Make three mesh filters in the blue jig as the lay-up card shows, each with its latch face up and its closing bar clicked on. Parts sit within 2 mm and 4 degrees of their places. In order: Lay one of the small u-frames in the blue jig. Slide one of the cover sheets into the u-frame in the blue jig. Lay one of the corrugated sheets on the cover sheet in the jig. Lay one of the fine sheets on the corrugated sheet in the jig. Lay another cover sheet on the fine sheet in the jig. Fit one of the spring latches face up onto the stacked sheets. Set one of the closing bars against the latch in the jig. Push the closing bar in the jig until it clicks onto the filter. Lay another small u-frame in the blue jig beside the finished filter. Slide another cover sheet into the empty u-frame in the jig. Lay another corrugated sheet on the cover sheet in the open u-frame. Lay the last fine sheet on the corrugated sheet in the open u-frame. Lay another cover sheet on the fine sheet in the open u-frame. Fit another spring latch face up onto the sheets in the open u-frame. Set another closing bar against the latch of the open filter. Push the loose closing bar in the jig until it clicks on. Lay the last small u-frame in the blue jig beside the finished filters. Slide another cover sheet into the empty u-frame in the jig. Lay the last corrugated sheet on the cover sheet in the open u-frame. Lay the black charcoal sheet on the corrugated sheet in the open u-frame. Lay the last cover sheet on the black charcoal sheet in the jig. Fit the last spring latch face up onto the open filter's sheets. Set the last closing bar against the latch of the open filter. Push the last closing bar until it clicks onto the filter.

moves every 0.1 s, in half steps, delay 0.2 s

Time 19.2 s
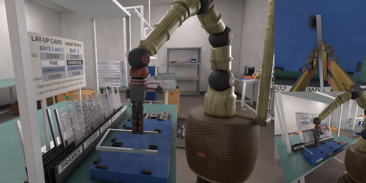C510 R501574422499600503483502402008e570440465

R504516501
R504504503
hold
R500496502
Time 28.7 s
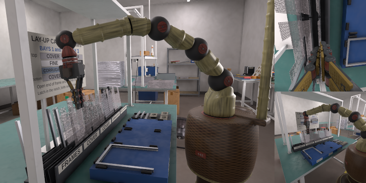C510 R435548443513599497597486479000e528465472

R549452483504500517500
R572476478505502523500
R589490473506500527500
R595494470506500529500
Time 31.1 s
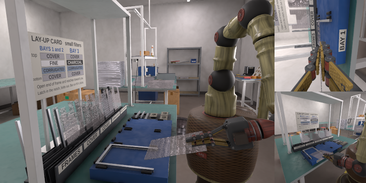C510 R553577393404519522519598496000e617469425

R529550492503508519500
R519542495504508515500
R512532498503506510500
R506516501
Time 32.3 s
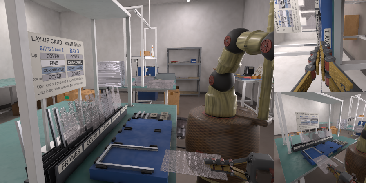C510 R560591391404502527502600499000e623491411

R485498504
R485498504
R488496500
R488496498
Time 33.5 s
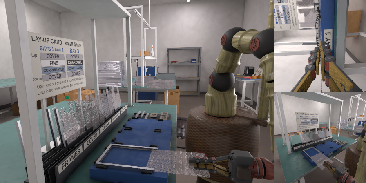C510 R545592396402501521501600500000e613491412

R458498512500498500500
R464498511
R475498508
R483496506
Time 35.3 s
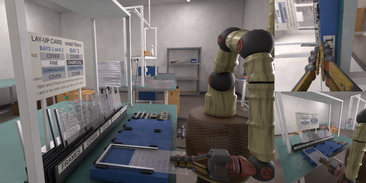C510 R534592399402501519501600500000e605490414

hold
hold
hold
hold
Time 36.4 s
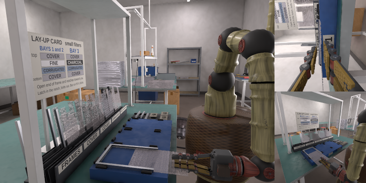C510 R541592397402501519501600500016e610491413

R550430493495504479500
R513400508493504467500
R474390526494504459503
R436406549494506457500
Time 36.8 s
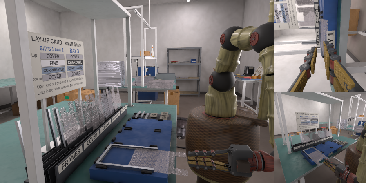C510 R551583395403511520510599498016e616473422

R413428566494508459504
R404444573496508461500
R404446573496506461504
R404448577496506461500
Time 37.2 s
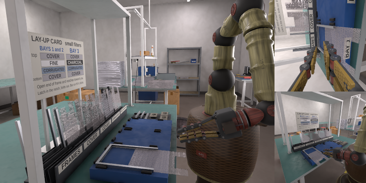C510 R534565408413544523543590492020e606447450

R405448581496506461500
R409450586495506463500
R414450590493504465500
R419454597493502465500
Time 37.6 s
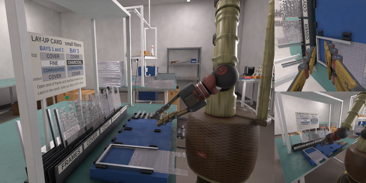C510 R515555425430568524567573487021e602434472

R422456602493502467503
R430460607492502469500
R435464612492502471500
R442468617492500473500
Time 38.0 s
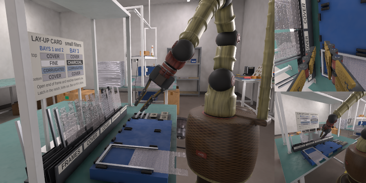C510 R499547445450585519583553482021e601427484

R448470620494498475500
R452472622493498477500
R456474623491498476500
R456476623491498476500
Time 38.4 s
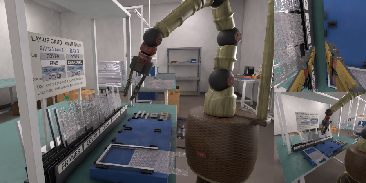C510 R489541467466593513591536480024e597424489

R452480622491498476500
R444486619494498475500
R439492614494498473500
R432500607494498471500
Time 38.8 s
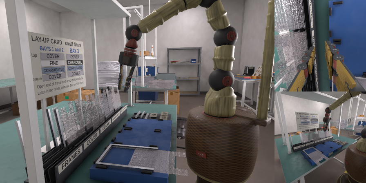C510 R479537493483598505596518478024e583426494

R431506601496500473500
R435512583498500475500
R446512565497500479500
R461508543500500486500
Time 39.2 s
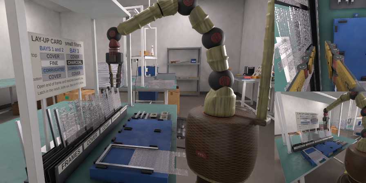C510 R464538516503600498598496479024e558436503

R476504529501500492500
R492500513
R499498504
R502496498502500500500
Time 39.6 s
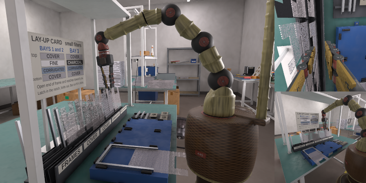C510 R456540525514599497597486479024e547443507

hold
Re486500502
hold
hold
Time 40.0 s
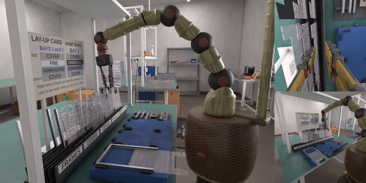C510 R456540525514599497597486479024e547444507

R500510498
R497526495
R491548493
R489560492500500500497
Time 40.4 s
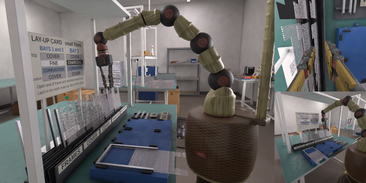C510 R455543524514599497597486479024e546444507

R495566493
R501558496
R505544497500500502476
R506530499
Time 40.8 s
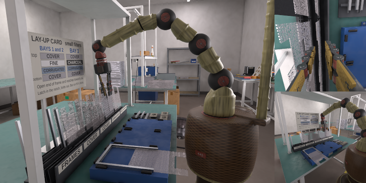C510 R453556523514599497597486479021e541449507

R504512499
R504502501
hold
hold
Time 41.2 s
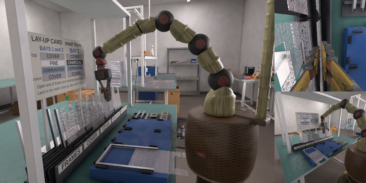C510 R454561523514599497597486479002e540450508

hold
hold
hold
hold
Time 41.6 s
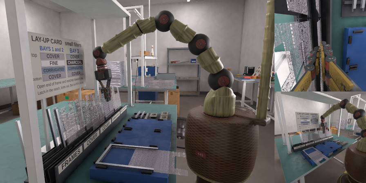C510 R454561523514599497597486479001e540450508

hold
R504496499
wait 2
R504496499
Re488500502
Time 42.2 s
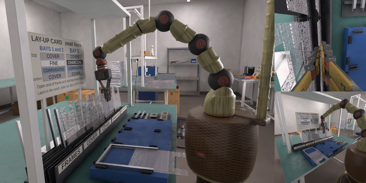C510 R454561523514599497597486479001e540450507

hold
hold
R502484500
R500474500
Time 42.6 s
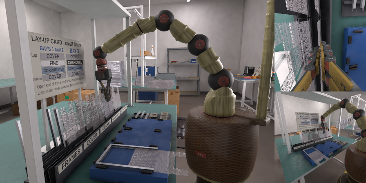C510 R454561523514599497597486479001e540449508

R498466500
R500468500
R498460502
R496452501
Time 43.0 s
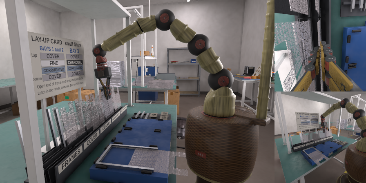C510 R453556523514599497597486479001e541448507

R496444501
R498440500
R512436490501500506500
R530438474502500512500
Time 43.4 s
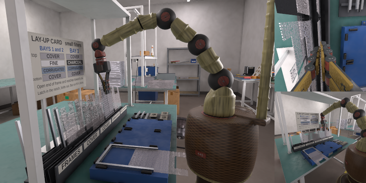C510 R452545523513599497597486479001e543446507

R557456456503500519500
R577478441504500525500
R591492430506500531500
R596492425507500533500
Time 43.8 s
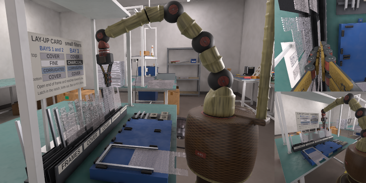C510 R460537516503600499598497479001e561433501

R597496417508500531500
R596502411506500531500
R587508402506500529500e618476483
R578512394506500527500e595486490
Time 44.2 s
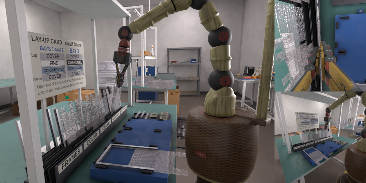C510 R479536499478597506595522479001e593423494

R565518386506500525500e566496493
R554522381507502523500e537502495
R548522378507502523500
R546522377507502521500
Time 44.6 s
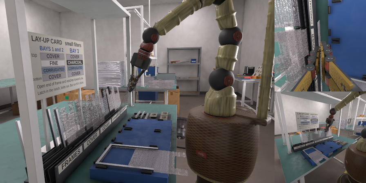C510 R494540476458590512588543481001e609421492

R546522377507504521500
R544522377509504524500
R546524379509502524500
R550526382508502525500
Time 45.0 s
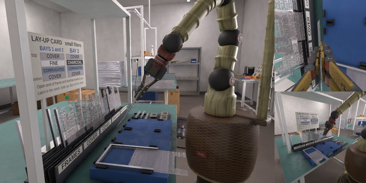C510 R505546446442579521578561483001e606425486

R559530389506502527500
R566536394506500529500
R573544404505498533500
R580550413507498535500
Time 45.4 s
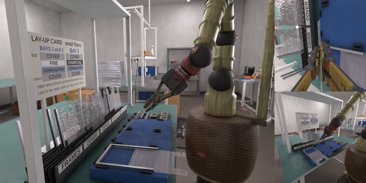C510 R517553422428565526564576487001e601432468

R588556424505496537500
R592560435505494537500
R595564445505492537500
R595564447505492537500
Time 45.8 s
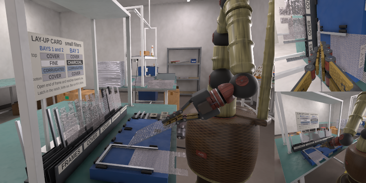C510 R533563406415545526544589491001e606446442

R586562454505494535500
R570560464504498531500
R552556475504502527500
R537554485505506523500
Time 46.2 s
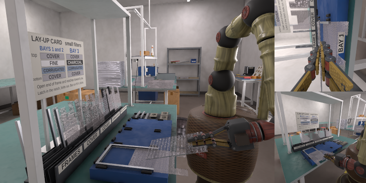C510 R554578393404518522517598497001e618469419

R524548491504508517500
R515538496504508513500
R508522499503504508500
R504508501
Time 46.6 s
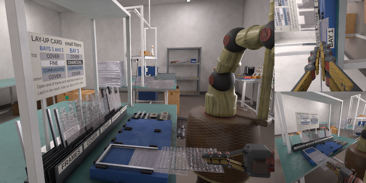C510 R560589390404504527504600500001e623487408

hold
hold
hold
hold
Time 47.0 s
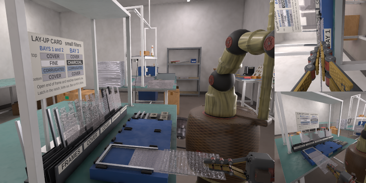C510 R561590390404502527502600500001e624489407

R499498504
R497498504
hold
hold
hold
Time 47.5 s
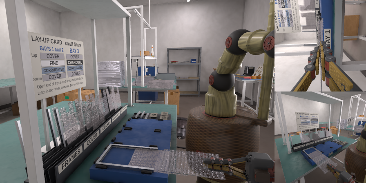C510 R560590390404502528502600500001e623489407

R499500506
R495504507
R489504506
R485500506
R485498506
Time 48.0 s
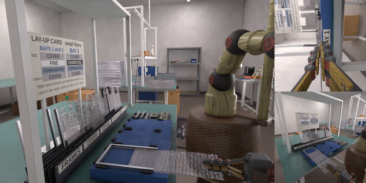C510 R559591391404502528502600500001e622490406

R485498504
R486496500
R488496498
R488496502498498500500
